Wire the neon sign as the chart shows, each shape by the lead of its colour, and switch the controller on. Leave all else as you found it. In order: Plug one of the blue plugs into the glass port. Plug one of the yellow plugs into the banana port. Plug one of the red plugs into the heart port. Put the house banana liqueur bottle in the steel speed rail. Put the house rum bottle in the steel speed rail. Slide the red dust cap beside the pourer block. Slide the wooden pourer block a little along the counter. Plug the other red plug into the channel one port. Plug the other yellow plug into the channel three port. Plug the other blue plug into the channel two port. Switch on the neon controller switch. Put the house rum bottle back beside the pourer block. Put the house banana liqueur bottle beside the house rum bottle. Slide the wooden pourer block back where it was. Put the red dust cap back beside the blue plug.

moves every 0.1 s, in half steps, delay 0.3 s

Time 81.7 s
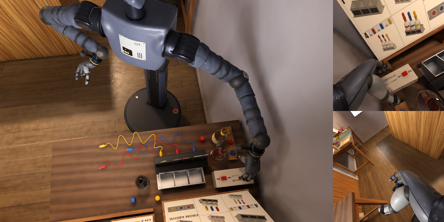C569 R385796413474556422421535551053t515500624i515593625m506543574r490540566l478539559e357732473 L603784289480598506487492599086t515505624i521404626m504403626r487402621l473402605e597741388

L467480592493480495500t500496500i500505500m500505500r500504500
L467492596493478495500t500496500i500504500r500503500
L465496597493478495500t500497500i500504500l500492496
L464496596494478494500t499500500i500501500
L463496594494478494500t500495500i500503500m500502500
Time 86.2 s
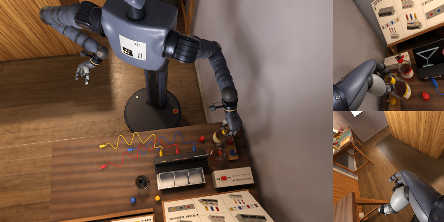C569 R385796413474557422421535551053t515500624i515593625m506543574r490540566l478539559e357732473 L587778334491599486453508588018t515470624i521437626m504438626r488445622l472443609e572754440

L500448500
L498460501
hold
L498488501
hold
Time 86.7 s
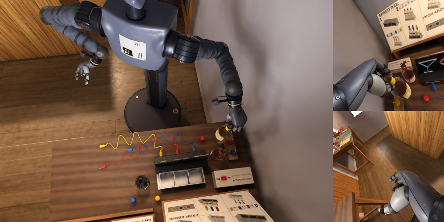C569 R385796413474557422421535551053t515500624i515593625m506543574r490540566l478539559e357732473 L587761334491599486453508588018t515470624i522437626m504438626r488445622l472443609e581749435

hold
hold
hold
hold
hold
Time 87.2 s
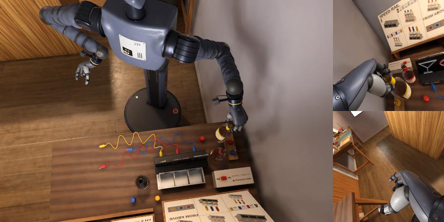C569 R385796413474557422421535551053t515500624i515593625m506543574r490540566l478539559e357732473 L587760333491599486453508588018t515470624i522437626m504438626r488445622l472443609e581749435

hold
hold
hold
L514492497
L533490489499502498500e518488492
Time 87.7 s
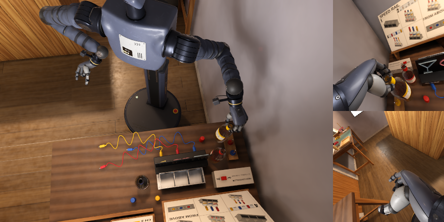C569 R385796413474557422421535551053t515500624i515593625m506543574r490540566l478539559e357732473 L587760333491599486453508588018t515470624i522437626m504438626r488445622l472443609e581749435

L556488478t504471489m501511495e528484480
L570488465e533484468
L565488448e539486451
L551490431e542486435
L531492416e540486425
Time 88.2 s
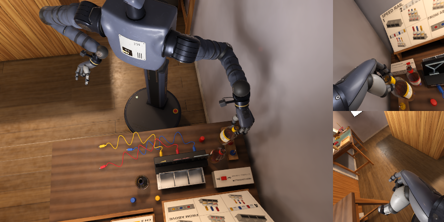C569 R385796413474556422421535551053t515500624i515593625m506543574r490540566l478539559e357732473 L596759330492599486454509588018t515470624i522437626m504438626r488445622l472443609e585747432

L517492411e538482419
L507494407e532480418
L503494407e528476418
L489496410e522474421
L472496417e518474426
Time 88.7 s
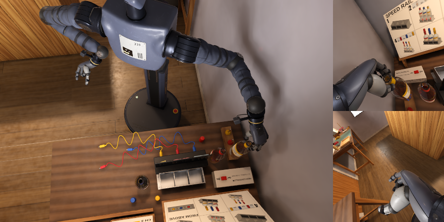C569 R385796413474557422421535551053t515500624i515593625m506543574r490540566l478539559e357732473 L606758309492599486454508588018t516471624i522437626m504438626r488445622l472443609e595743415

L443498435e510480440
L417500455e505486451
L399500471e502490462
L396498482e500492463
L399498488e499490462
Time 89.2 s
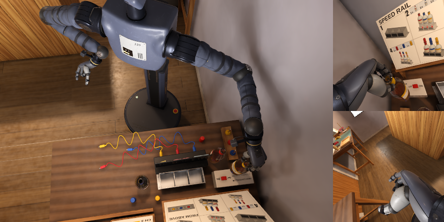C569 R385796413474557422421535551053t515500624i515593625m506543574r490540566l478539559e357732473 L599759288492599486454508588018t516471625i522437626m504438625r488445622l472443609e601736395

L402502488e501484456
L404504487
L404502487
L404502487
L405504489
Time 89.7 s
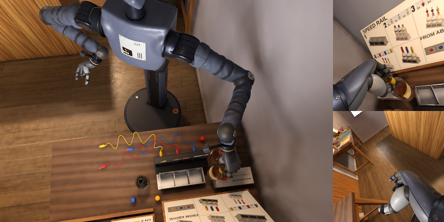C569 R385796413474557422421535551053t515500624i515593625m506543574r490540566l478539559e357732473 L569761282492599486454509588018t516471624i522437626m504438626r488445622l472443609e601732381

L409506489
L412506490
L420504492
L430502493
L446500494
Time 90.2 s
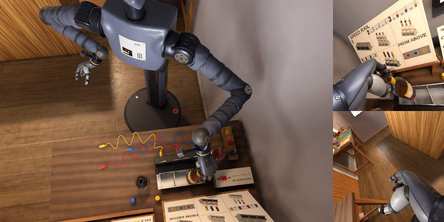C569 R385796413474557422421535551053t515500624i515593625m506543574r490540566l478539559e357732473 L547764279493599486454509588018t516471624i522437626m504438626r488445622l472443609e595733367

L461498496
L479496500
hold
hold
hold
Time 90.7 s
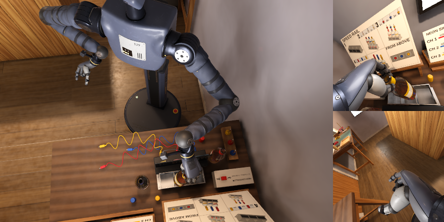C569 R385796413474557422421535551053t515500624i515593625m506543574r490540566l478539559e357732473 L532766277492599486454509588018t516471624i522437626m504438626r488445622l472443609e583742358

hold
hold
hold
hold
hold
